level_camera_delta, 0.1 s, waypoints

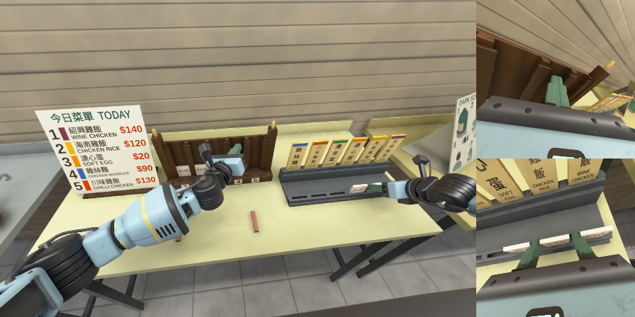R 494 514 392, -8 74 66, 99 -1 12, 60. L -1 400 465, 36 10 93, 89 -34 -30, 0. Base. Head -7 44. Camera 1364, 0 69 72, 100 0 0

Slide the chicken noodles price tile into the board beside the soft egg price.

R500499500500500501480 L500500499499500501500 B500500500
